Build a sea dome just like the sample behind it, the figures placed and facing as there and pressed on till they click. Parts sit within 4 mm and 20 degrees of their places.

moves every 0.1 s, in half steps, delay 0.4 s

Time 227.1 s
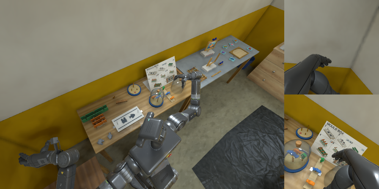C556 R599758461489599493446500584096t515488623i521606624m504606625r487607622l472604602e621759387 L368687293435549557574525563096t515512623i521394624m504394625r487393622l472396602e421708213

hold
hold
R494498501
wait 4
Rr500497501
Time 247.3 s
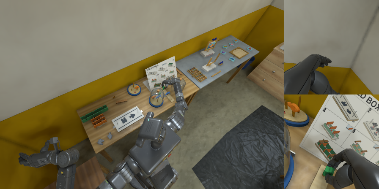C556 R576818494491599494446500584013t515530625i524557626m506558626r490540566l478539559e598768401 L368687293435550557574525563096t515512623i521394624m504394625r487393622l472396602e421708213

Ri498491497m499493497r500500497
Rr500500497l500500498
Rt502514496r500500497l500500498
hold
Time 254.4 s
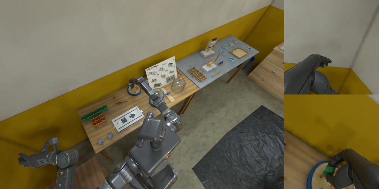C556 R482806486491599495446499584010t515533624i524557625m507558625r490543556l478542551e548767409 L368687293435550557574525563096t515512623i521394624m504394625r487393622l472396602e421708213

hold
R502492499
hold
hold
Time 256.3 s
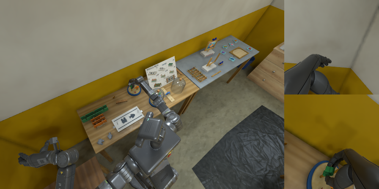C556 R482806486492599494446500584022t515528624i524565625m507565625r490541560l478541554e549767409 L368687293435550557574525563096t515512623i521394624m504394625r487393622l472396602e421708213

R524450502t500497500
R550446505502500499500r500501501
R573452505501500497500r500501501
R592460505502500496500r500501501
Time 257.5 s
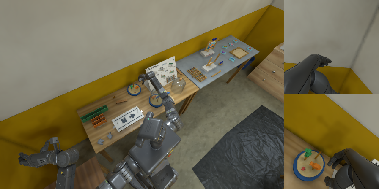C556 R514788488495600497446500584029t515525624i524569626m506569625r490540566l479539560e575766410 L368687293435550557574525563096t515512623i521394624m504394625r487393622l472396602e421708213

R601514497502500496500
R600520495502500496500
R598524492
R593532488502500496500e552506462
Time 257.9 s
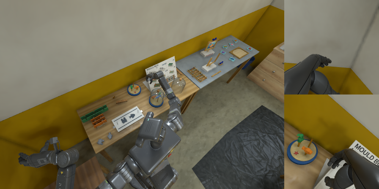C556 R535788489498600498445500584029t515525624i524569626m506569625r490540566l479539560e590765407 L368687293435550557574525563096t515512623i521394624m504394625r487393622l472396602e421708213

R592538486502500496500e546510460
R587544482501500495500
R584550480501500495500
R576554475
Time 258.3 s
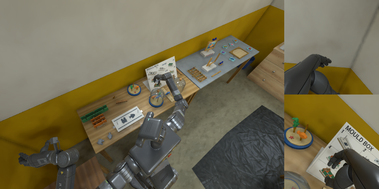C556 R556792487500600500446500584029t515525624i524569626m506569625r490540566l479539560e602765400 L368687293435550557574525563096t515512623i521394624m504394625r487393622l472396602e421708213

R571558471502500496500
R562558471502500496500
R552552473502500496500
R534540479501500497500
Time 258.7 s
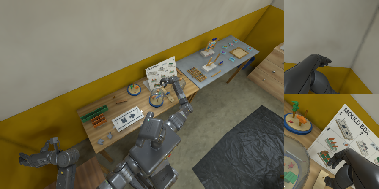C556 R574802484503600502445500584029t515525624i524569626m506569625r490540566l479539560e611768390 L368687293435550557574525563096t515512623i521394624m504394625r487393622l472396602e421708213

R519524486
R506510494
R500502500
R498500501
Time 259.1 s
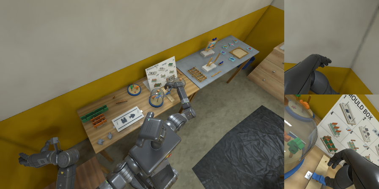C556 R586813478505600503445500584029t515525624i524569626m506569625r490540566l479539560e614772382 L368687293435549557574525563096t515512623i521394624m504394625r487393622l472396602e421708213

hold
hold
hold
hold
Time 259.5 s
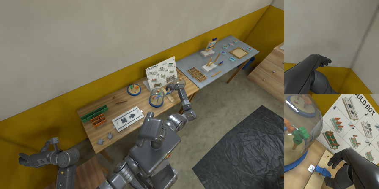C556 R588815477505600503445500584029t515525624i524569626m506569625r490540566l479539560e615773381 L368687293435549557574525563096t515512623i521394624m504394625r487393622l472396602e421708213

R494500501
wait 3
R497508502
R497516502
R497526502
R497526502
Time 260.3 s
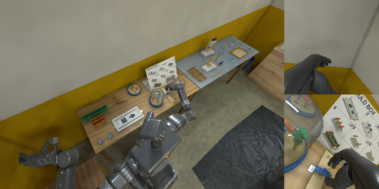C556 R587815477505600503445500584029t515525624i524569626m506569625r490540566l479539560e614773381 L368687293435550557574525563096t515512623i521394624m504394625r487393622l472396602e421708213

R497522499
R498514501
R500508500
hold
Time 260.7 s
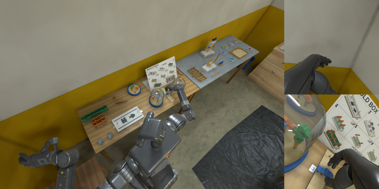C556 R587820477505600503445500584029t515525624i524569626m506569625r490540566l479539560e613774381 L368687293435550557574525563096t515512623i521394624m504394625r487393622l472396602e421708213

hold
Rt500502500i500495499m500497500
Rt500505500i500493499m500495500
Rm500495500
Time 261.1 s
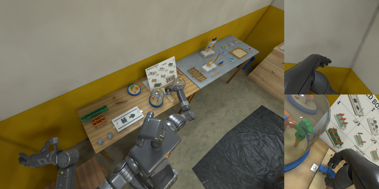C556 R587822477505600503445500584029t515525624i524569626m506569625r490540566l479539560e613775381 L368687293435549557574525563096t515512623i521394624m504394625r487393622l472396602e421708213

Rt500504500i499495500m500494500
Rt500504500i499496500m500494500
Rt500504500i500496500m500494500
Rt500504500i500495500m500494500
Rt500502499i500499500m500498499
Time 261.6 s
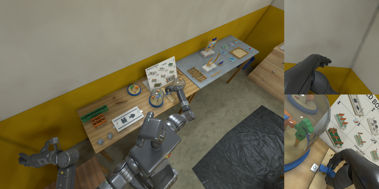C556 R587822477505600503445500584019t515529624i524562625m506564626r490540566l479539560e613775381 L368687293435549557574525563096t515512623i521394624m504394625r487393622l472396602e421708213

Rt501508498i499498499m500497498r500500499l500500498
Rt502514496i499495498m500495497r500500497l500500497
Rt502515496i499494498m499494497l501500497
Rt501515496i499492498m499492497r500500497l501501497
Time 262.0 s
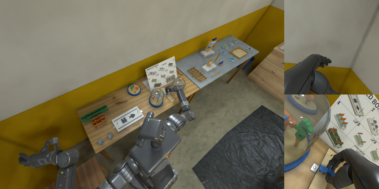C556 R587822477505600503445500584013t515530625i524558626m506559626r490540566l479539560e613775381 L368687293435550557574525563096t515512623i521394624m504394625r487393622l472396602e421708213

Rr500500497
Ri498492497l500500498
Rr500500497l500500498
hold
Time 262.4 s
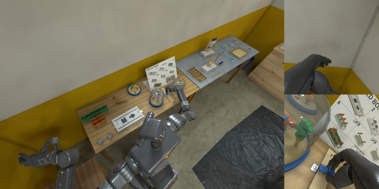C556 R587822477505600503445500584011t515533624i524559626m506559625r490540563l479539556e613775381 L368687293435549557574525563096t515512623i521394624m504394625r487393622l472396602e421708213

R498492501r500501497l500501498
R498480501
R498468504
R494462506t501515495m500493497r500501499l500501498
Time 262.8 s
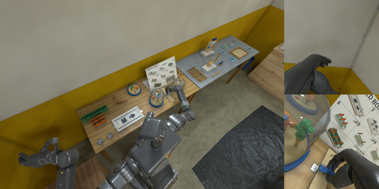C556 R587822477505600503445500584011t515532625i523558625m506558626r490540560l479540554e613775381 L368687293435550557574525563096t515512623i521394624m504394625r487393622l472396602e421708213

R486448508
R476430515
R465414519r499501499
R452414522
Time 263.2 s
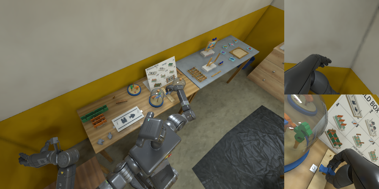C556 R587818477505600503445500584011t515532625i523558625m506558626r490541557l478541552e614773381 L368687293435549557574525563096t515512623i521394624m504394625r487393622l472396602e421708213

R441416522
R431422521
R419430521
R412444521
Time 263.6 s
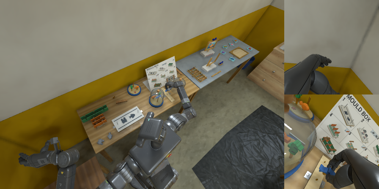C556 R580801480505600503445500584011t515532624i523558625m506558626r490542556l478542551e614768387 L368687293435549557574525563096t515512623i521394624m504394625r487393622l472396602e421708213

R406456519
R402466520
R398476520
R399486519
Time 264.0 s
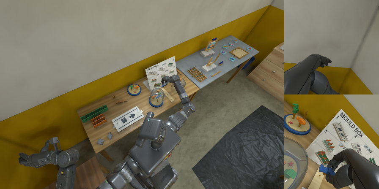C556 R567789484505600503445500584011t515532624i523558625m506558626r490542556l478542551e609762398 L368687293435550557574525563096t515512623i521394624m504394625r487393622l472396602e421708213

R398494517
R400500516
R401506518
R400510521
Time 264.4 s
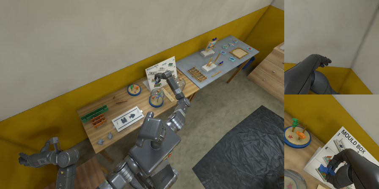C556 R547783488505600503445501584011t515532624i523558625m506558626r490542556l478542551e596760407 L368687293435550557574525563096t515512623i521394624m504394625r487393622l472396602e421708213

R399514522
R400518524
R402518524
R406520527
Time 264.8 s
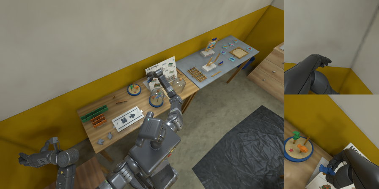C556 R527783492505600503445501584011t515532624i523558625m506558626r490542556l478542551e579761412 L368687293435550557574525563096t515512623i521394624m504394625r487393622l472396602e421708213

R413520527
R424520525
R444514520
R465508512
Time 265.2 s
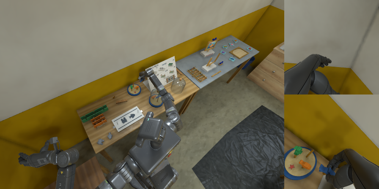C556 R506787497505600503445501584011t515532624i523558625m506558626r490542556l478542551e560758416 L368687293435550557574525563096t515512623i521394624m504394625r487393622l472396602e421708213

R484504508
hold
hold
hold
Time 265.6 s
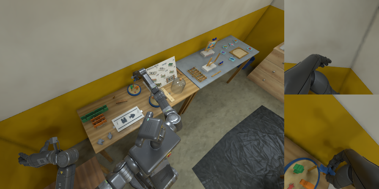C556 R492791501506600503445501584011t515532624i523558625m506558626r490542556l478542551e546751416 L367687293435550557574525563096t515512623i521394624m504394625r487393622l472396602e421708213

R502498499
hold
hold
R503498498
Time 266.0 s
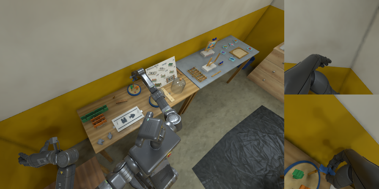C556 R490791502505600503445500584011t515532624i523558625m506558626r490542556l478542551e545751416 L368687293435550557574525563096t515512623i521394624m504394625r487393622l472396602e421708213

hold
R504498500
hold
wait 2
R490502492
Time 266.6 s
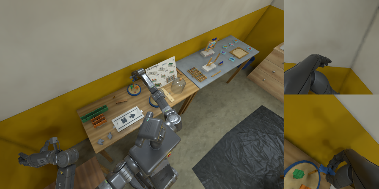C556 R491791502505600503445500584011t515532624i523558625m506558626r490542556l478542551e545751416 L368687293435550557574525563096t515512623i521394624m504394625r487393622l472396602e421708213

R480506486
R476508484
R484506489
R491504494
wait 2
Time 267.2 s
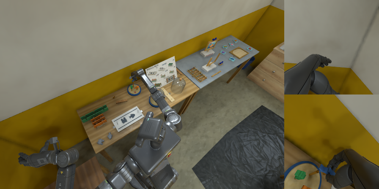C556 R488792500505600503445500584011t515532624i523558625m506558626r490542556l478542551e544752416 L368687293435550557574525563096t515512623i521394624m504394625r487393622l472396602e421708213

hold
hold
R502502499
R502506499
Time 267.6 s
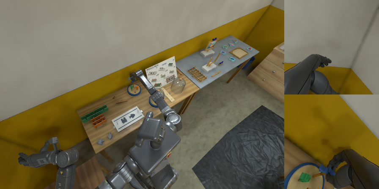C556 R486793499505600503445500584011t515532624i523558625m506558626r490542556l478542551e543753415 L368687293435550557574525563096t515512623i521394624m504394625r487393622l472396602e421708213

R502510499
R502510499
R502512499
R503510501
R503506501
hold
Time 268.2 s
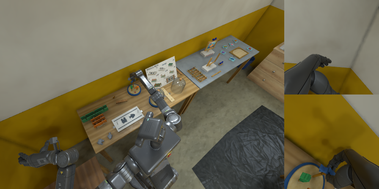C556 R486795499505600503445500584011t515532624i523558625m506558626r490542556l478542551e543753415 L368687293435550557574525563096t515512623i521394624m504394625r487393622l472396602e421708213

hold
R503504498t500517494m499492496r500501500
R503510498t501524491i499489496m499488495
R503514501t502525490i499488495m499488494
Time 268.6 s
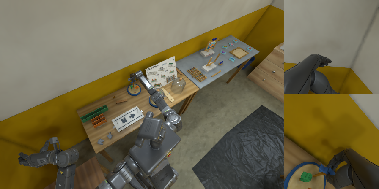C556 R486797499505600503445500584011t515532624i523558625m506558626r490542556l478542551e543753415 L368687293435550557574525563096t515512623i521394624m504394625r487393622l472396602e421708213

R503518501
hold
hold
R503506498
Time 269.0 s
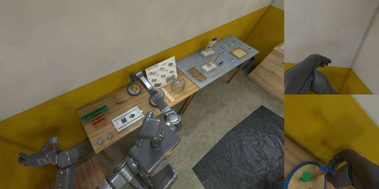C556 R486798499505600504445500584010t514533624i524558625m506558625r490543556l478542551e543754415 L368687293435550557574525563096t515512623i521394624m504394625r487393622l472396602e421708213

R503498498
R502494499
R502492499
hold
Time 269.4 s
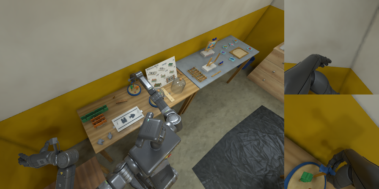C556 R486798499505600504445499584010t514533624i525559625m506559625r490543556l478542551e543754415 L368687293435550557574525563096t515512623i521394624m504394625r487393622l472396602e421708213

R502492499
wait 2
R503496498
R503498498t502519494i498490497m500490496
Rt501506498i499497499m500497499
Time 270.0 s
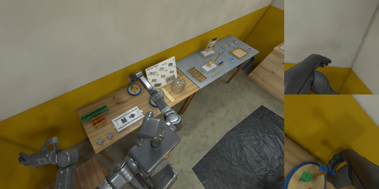C556 R486797499505600503445500584010t514533624i525559625m506559626r490543556l478542551e543754415 L368687293435550557574525563096t515512623i521394624m504394625r487393622l472396602e421708213

Rt500499500i500501500m500501500
Rt500499500
Rt500498500i500501500m500501500
Rt500498500i500502500m500502500
Rt500497499i500503499m499503499
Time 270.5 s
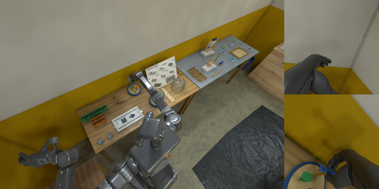C556 R486797499505600503445500584012t515532624i525560625m506560626r490543556l478542551e543754415 L368687293435550557574525563096t515512623i521394624m504394625r487393622l472396602e421708213

Rt500498500
Ri500502500m500503500r500499502l500499501
Ri499501501r500500504l501498505
Rm501501500r500499504l500499504
R503490501i499500500r501497504l500499503
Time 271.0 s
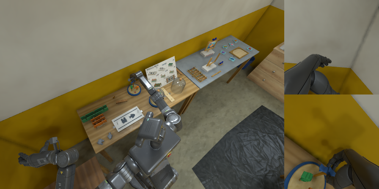C556 R486797499505600503445500584018t515529624i525563625m506563625r490543556l478542551e543754415 L368687293435550557574525563096t515512623i521394624m504394625r487393622l472396602e421708213

R507480500t501498501i500503500m500502500r500497504l500500502
R525462494499504503500t501492500i500509500m500508500r500499505
R546452491500506507500t500487500i500514500m500513500l501500502
R572444487499510510500t500488500m500512500
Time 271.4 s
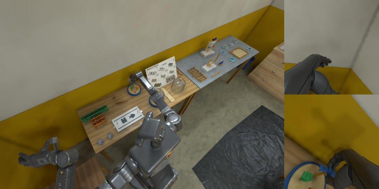C556 R486797499505600503445500584021t514529624i524564626m506565626r490542560l478540555e543754415 L368687293435550557574525563096t515512623i521394624m504394625r487393622l472396602e421708213

R590444483498510513500l500500502
R601446481498512515500i500502500l500500502
R602450483498512515500
R601452485497514514500
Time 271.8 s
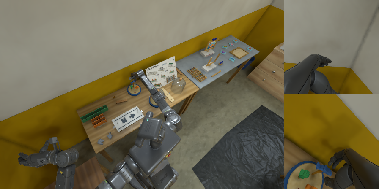C556 R494788498501600503449498586045t515517624i524577626m506577626r490540566l479540557e552757415 L367687293435550557574525563096t515512623i521394624m504394625r487393622l472396602e421708213

R600454488495514515500l501499501
R601456490496514516500
R604460490498514515500
R607464491498514515500
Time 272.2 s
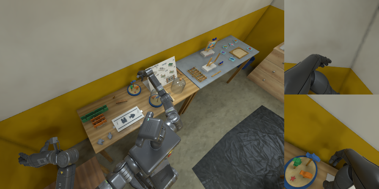C556 R511779494493600503455494589050t515514625i524579625m506580626r490540566l478540559e571761413 L368687293435550557574525563096t515512623i521394624m504394625r487393622l472396602e421708213

R608466493496514516500
R607470496497514518500
R608472497497516518500
R609478499499516517500
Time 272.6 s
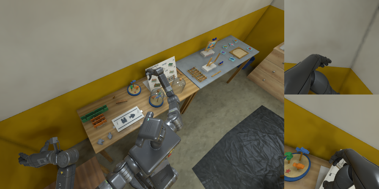C556 R531771492482598502466491594050t515514625i524579625m506580626r490540566l479539560e587762409 L368687293435550557574525563096t515512623i521394624m504394625r487393622l472396602e421708213

R609482499497516518500
R611488502497518518500
R610492503497518518500
R611498505497518518500
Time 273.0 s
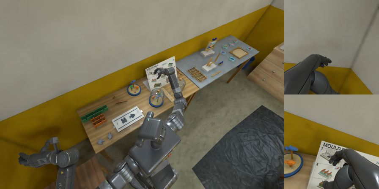C556 R553765491470595503477489597050t515514625i524579625m506580626r490540566l479539560e600762404 L368687293435550557574525562096t515512623i521394624m504394625r487393622l472396602e421708213

R608502504497518518500
R606508506498518520500
R605514507496518521500
R605520507496520521500
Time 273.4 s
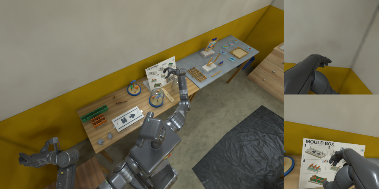C556 R578762492456590507492489599050t515514625i524579625m506580626r490540566l479539560e606763399 L368687293435549557574525563096t515512623i521394624m504394625r487393622l472396602e421708213

R605526507496522521500
R599534505497522523500
R595538506497520523500
R584540503498520520500
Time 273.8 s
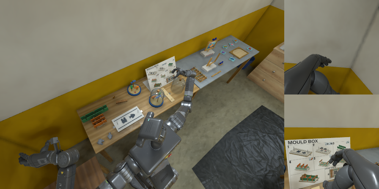C556 R600765493444582511507491599050t515514625i524579625m506580626r490540566l479539560e609763397 L368687293435549557574525563096t515512623i521394624m504394625r487393622l472396602e421708213

R574542502497518518500
R558542500498516515500
R548536499498514513500
R534526498498512508500
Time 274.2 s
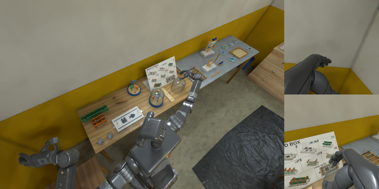C556 R618771494434573518520494598050t515514625i524579625m506580626r490540566l479539560e611760397 L368687293435549557574525563096t515512623i521394624m504394625r487393622l472396602e421708213

R521518499499508505500
R507508500
hold
hold
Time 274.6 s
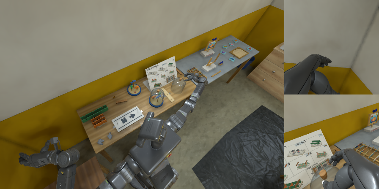C556 R630779494429566524531499595050t515514625i524579625m506580626r490540566l479539560e613758397 L369687293435549557574525563096t515512623i521394624m504394625r487393622l472396602e421708213

hold
hold
R496498500
R494498501
hold
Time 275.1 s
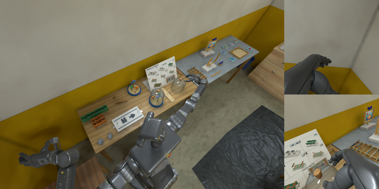C556 R632781494428565526534500594050t515514625i524579625m506580626r490540566l479539560e613757397 L368687293435549557574525563096t515512623i521394624m504394625r487393622l472396602e421708213

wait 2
R489502505
R479508508
R467518511
R459520513
